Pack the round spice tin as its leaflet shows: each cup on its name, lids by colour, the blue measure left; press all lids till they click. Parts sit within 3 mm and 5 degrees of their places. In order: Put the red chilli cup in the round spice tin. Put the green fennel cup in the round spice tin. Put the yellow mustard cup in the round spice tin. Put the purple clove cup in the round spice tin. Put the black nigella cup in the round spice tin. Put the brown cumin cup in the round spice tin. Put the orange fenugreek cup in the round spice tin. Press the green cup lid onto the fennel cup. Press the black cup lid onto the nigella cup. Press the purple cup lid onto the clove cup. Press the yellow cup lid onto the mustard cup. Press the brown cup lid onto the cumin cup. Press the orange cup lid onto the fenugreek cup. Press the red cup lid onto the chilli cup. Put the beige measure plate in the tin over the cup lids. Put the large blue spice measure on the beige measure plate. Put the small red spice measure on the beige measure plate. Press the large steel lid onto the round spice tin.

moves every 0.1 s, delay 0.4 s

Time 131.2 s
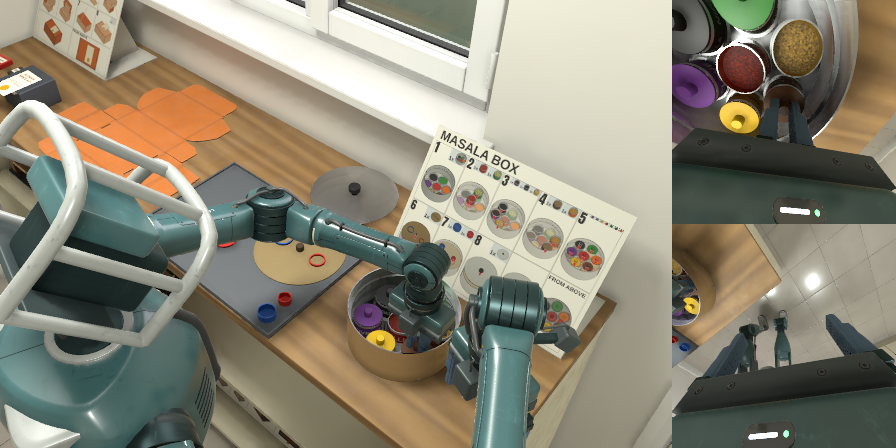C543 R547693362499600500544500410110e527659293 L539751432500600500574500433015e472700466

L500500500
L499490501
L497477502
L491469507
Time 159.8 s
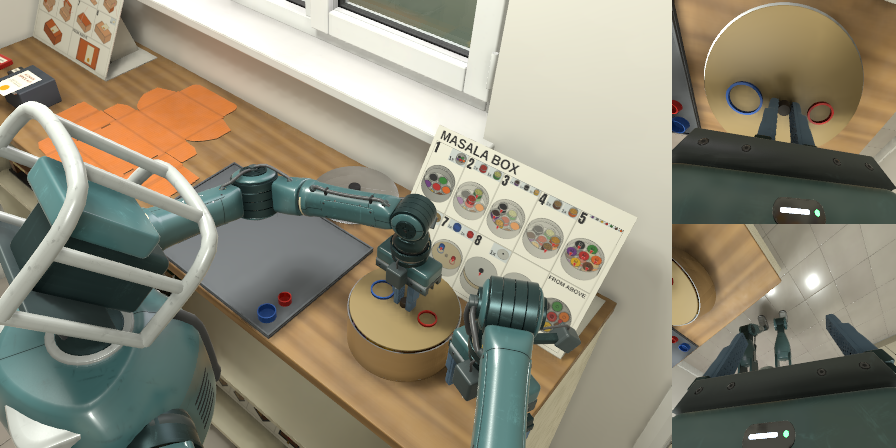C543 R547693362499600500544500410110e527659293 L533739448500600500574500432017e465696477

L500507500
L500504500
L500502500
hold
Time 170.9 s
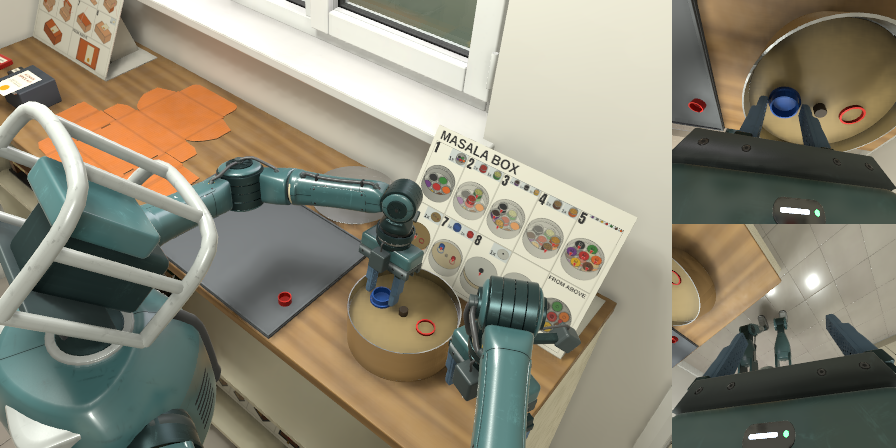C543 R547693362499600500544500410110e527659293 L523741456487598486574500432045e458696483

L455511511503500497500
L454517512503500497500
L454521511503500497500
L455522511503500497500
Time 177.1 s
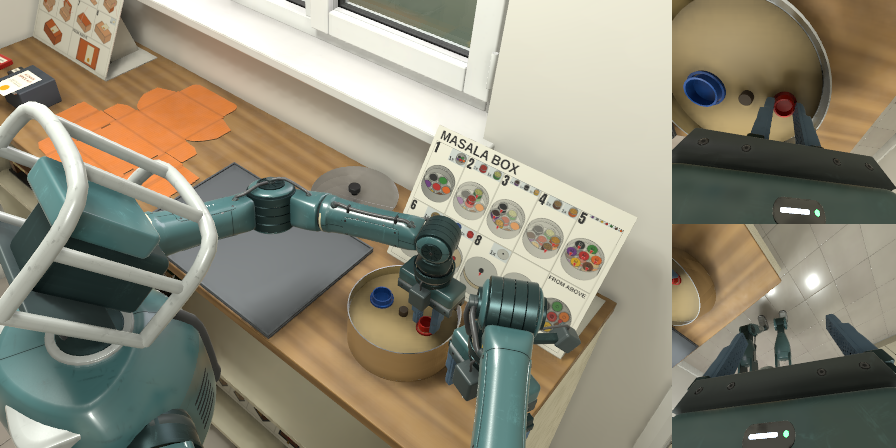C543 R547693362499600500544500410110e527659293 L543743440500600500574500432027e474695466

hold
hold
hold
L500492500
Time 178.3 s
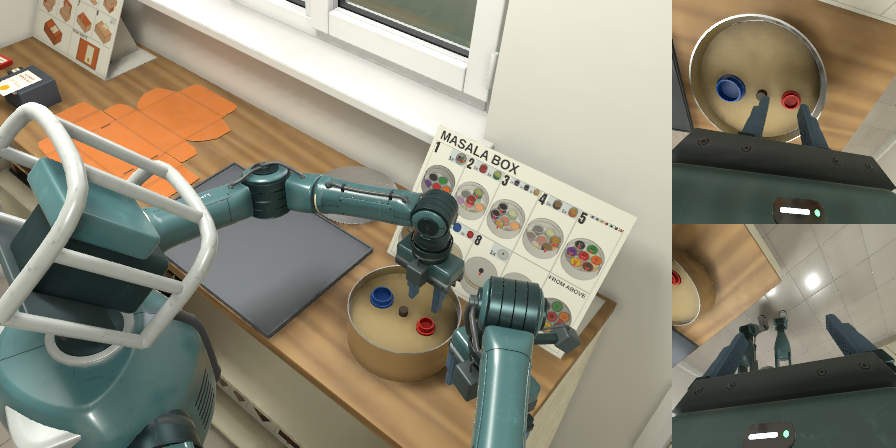C543 R547693362499600500544500410110e527659293 L541731446502600502574500432040e472689470

L487506553504500497500e473502522
L487508553504500497500e475503519
L487508553503500497500e476502517
L487507554503500497500e476501515
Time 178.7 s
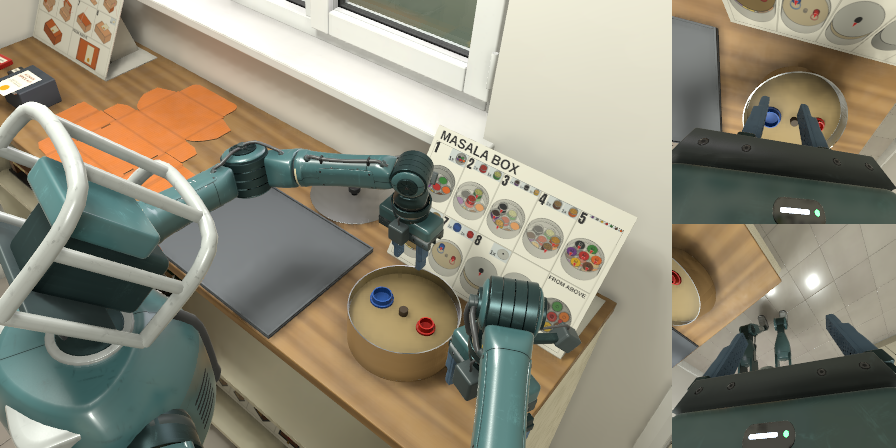C543 R547693362499600500544500410110e527659293 L535728468506600506574500432040e462687481

L487507553504500497500
L487506553504499497500
L487506553503499497500
L487507554503500497500
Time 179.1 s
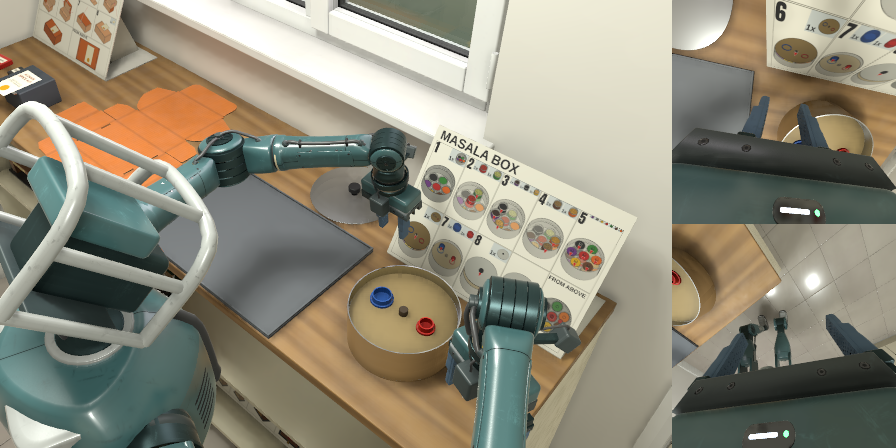C543 R547693362499600500544500410110e527659293 L529731492511599511574499432040e451688490

L487507553504500497500
L487508553504500497500
L487510553504500497500e495499503
L488514550504500497500
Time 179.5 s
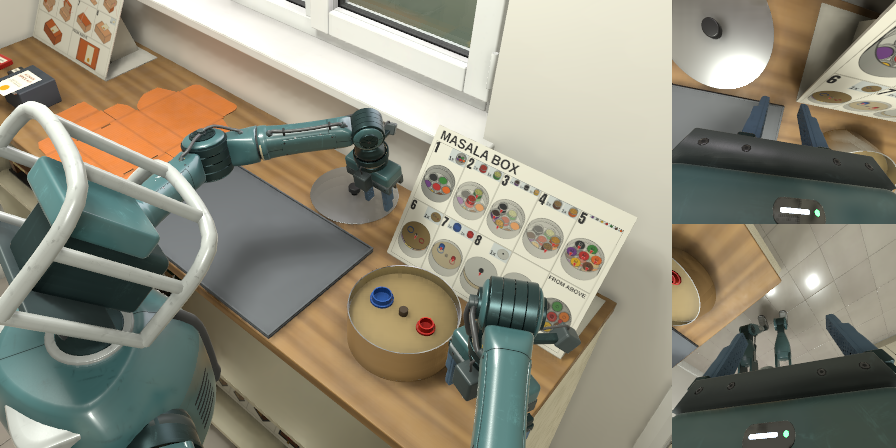C543 R547693362499600500544500410110e527659293 L524733513515598516574500433040e442689495

L489518547504500497500
L491522536503500497500
L495524521502500498500
L499518509
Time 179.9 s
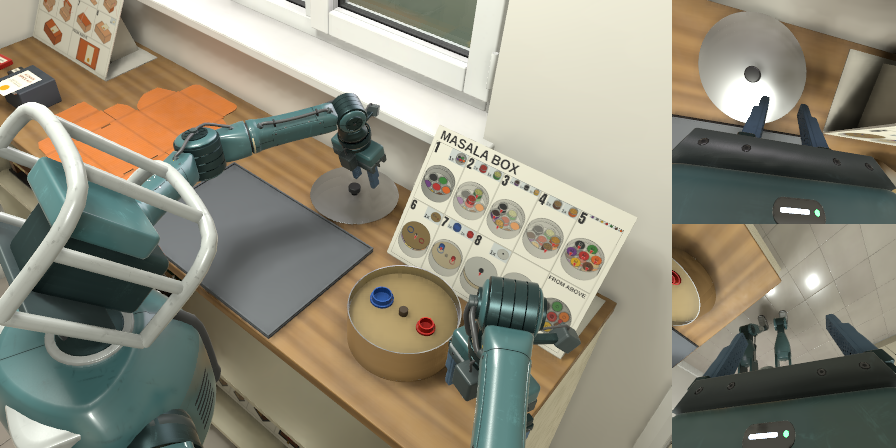C543 R547693362499600500544500410110e527659293 L517738539520596521574500433040e438689497

L500508503
hold
hold
hold
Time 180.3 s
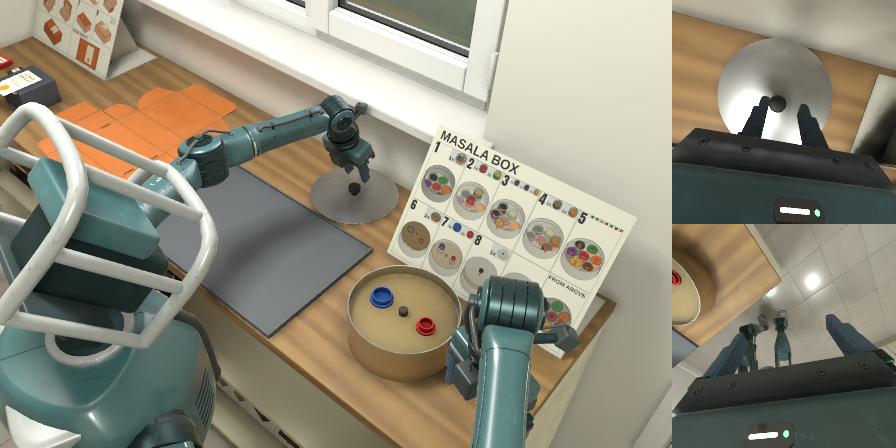C543 R547693362499600500544500410110e527659293 L514747552523594524574500433040e440693496

L497505500
L495510500
L496515501
L499517501
L501518500
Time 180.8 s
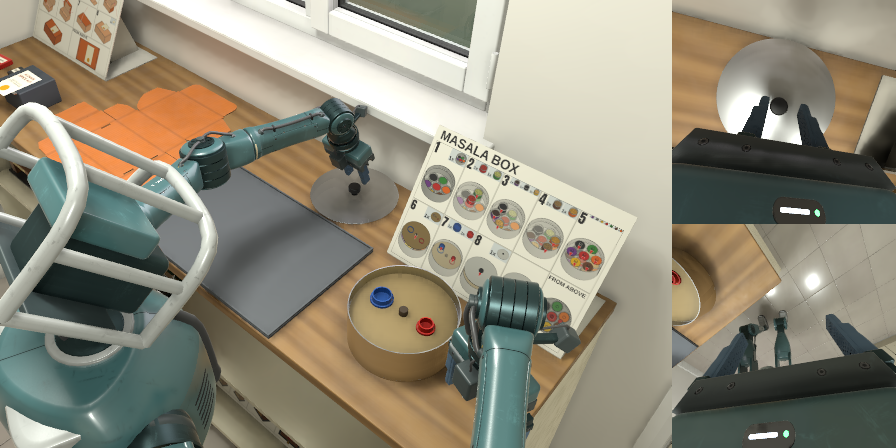C543 R547693362499600500544500410110e527659293 L514748553523594525574500433040e440694495

L501517499
L500512499
L499507500
hold
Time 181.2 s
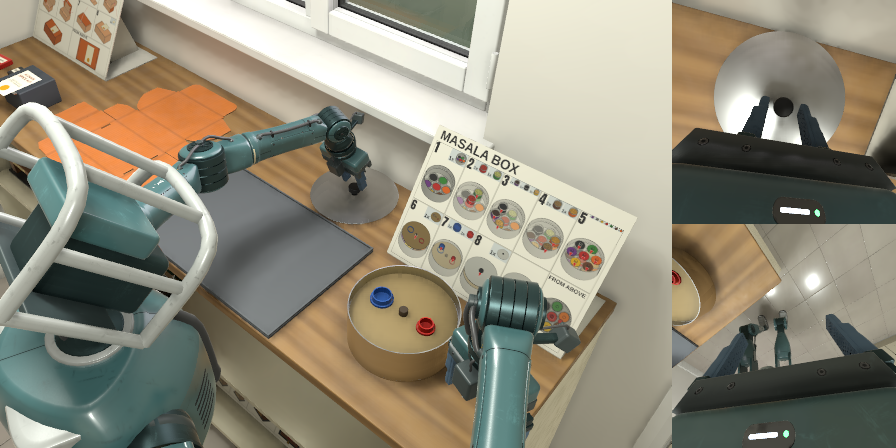C543 R547693362499600500544500410110e527659293 L512754553523594525574500433040e439696495

hold
hold
L500500500500500500460
hold
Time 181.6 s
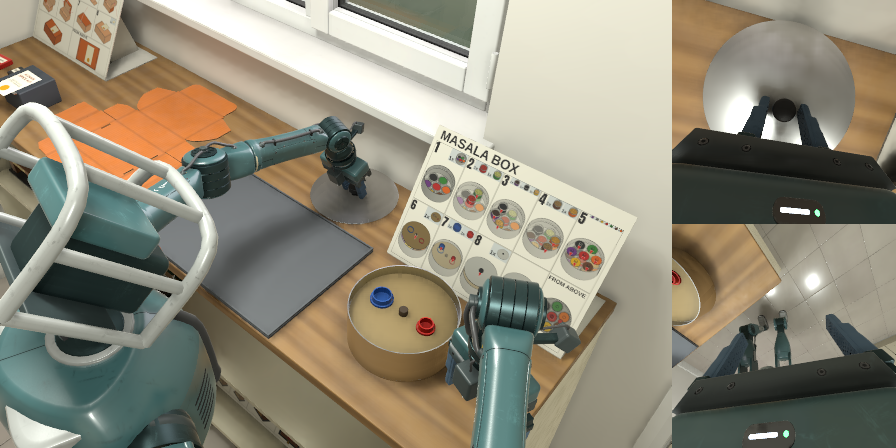C543 R547693362499600500544500410110e527659293 L512760553523594525574500433040e440699494

hold
hold
hold
hold
L500492500
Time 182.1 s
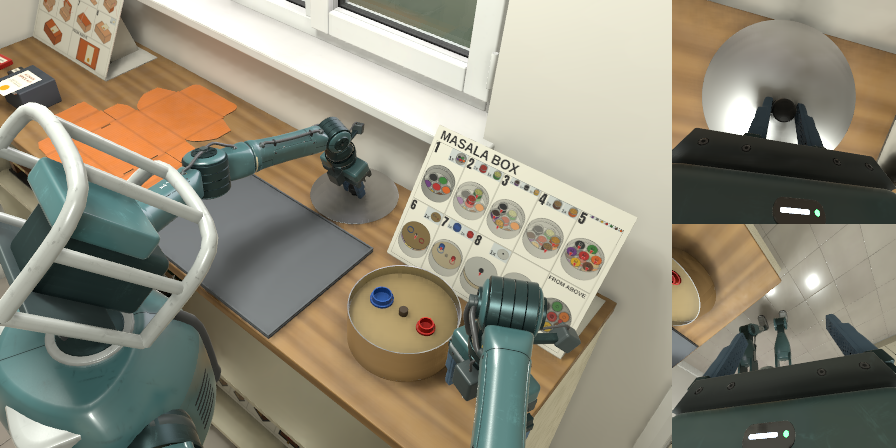C543 R547693362499600500544500410110e527659293 L512760553523594525574500433032e440699494

L499479499
L495466494
L487460484e468482515
L480462475
L475471465
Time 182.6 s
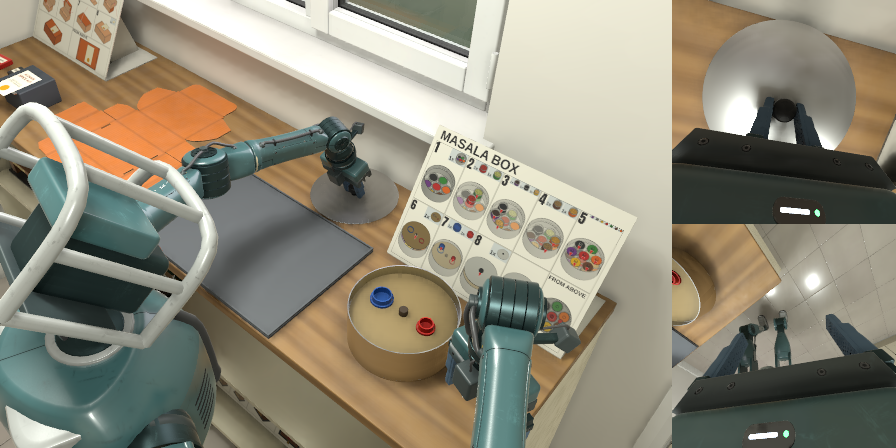C543 R547693363499600500544500410110e527659293 L512759553523594525574500433029e440699494

L476479458
L479486453
L484491449
L489494447
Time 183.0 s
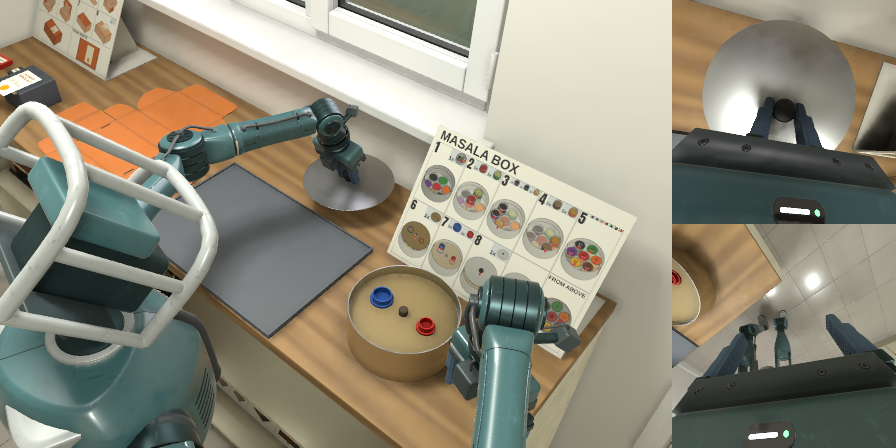C543 R547693363499600500544500410110e527659293 L507743546523594525574500433029e427692500

L496495446
L503495446
L510495447e514499500
L515495448e525499498
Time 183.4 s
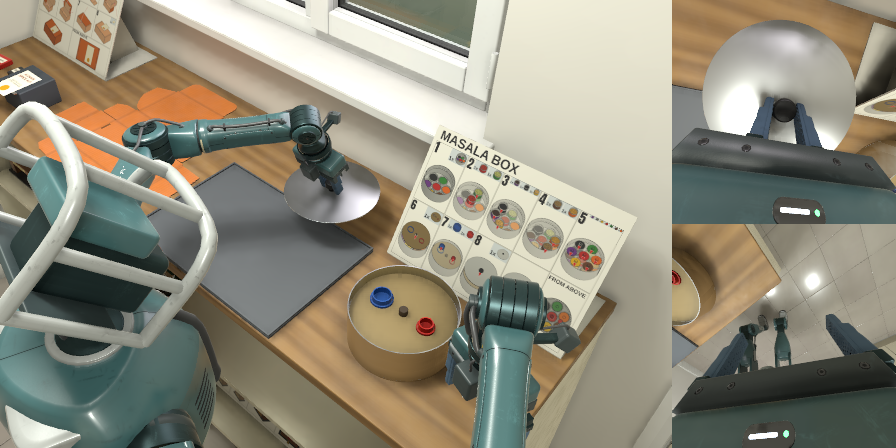C543 R547693362499600500544500410110e527659293 L499736527523594526574500433029e412690502

L519494450e532502496
L523495452e536503494
L526495454e540503491
L530495455e544502487
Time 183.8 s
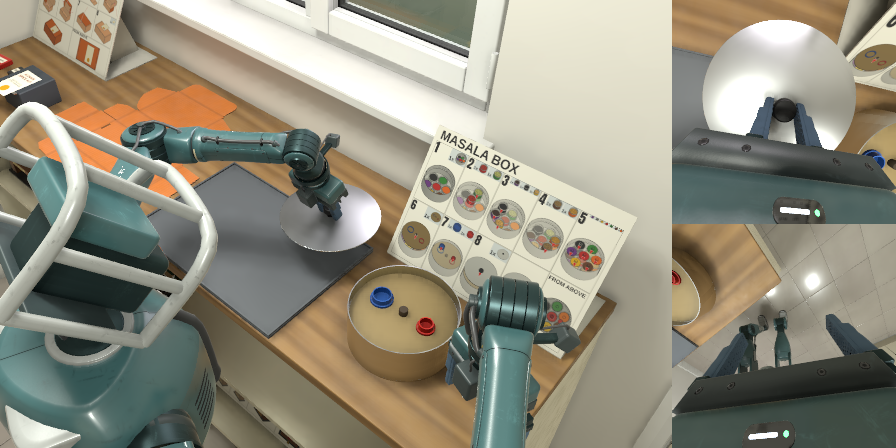C543 R547693362499600500544500410110e527660293 L499734503523594526574500433029e414690502

L532496457e546501483
L533498458500500499500e546500479
L534501461e541501478
L534505463e539502475
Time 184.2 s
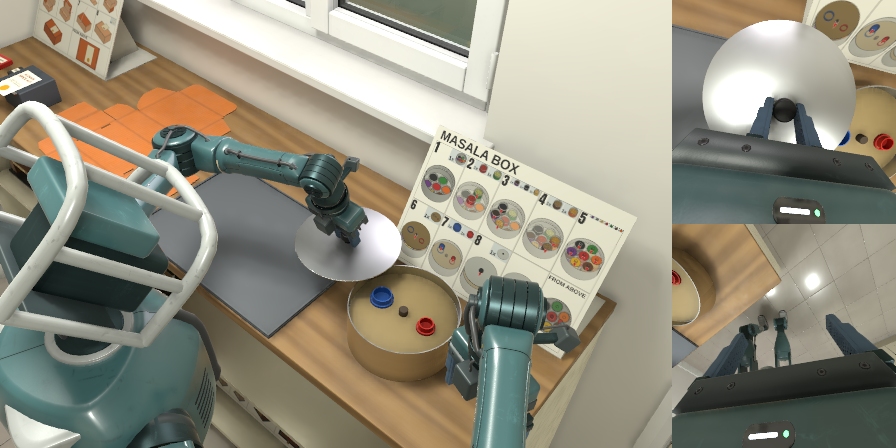C543 R547693363499600500544500410110e527659293 L509732482523594526574500433029e430691499

L529508469
L522509478
L513508487
L506503495
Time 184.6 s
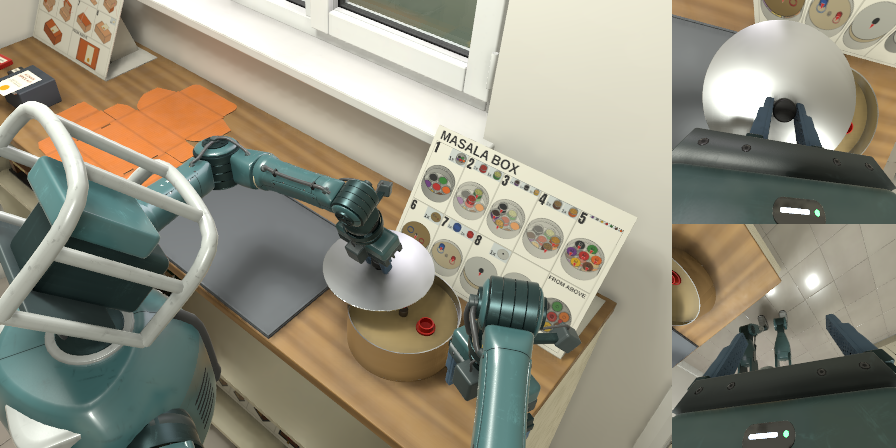C543 R547693362499600500544500410110e527659293 L524731464523594526574500433029e450691491

L501500499
hold
hold
L499500493
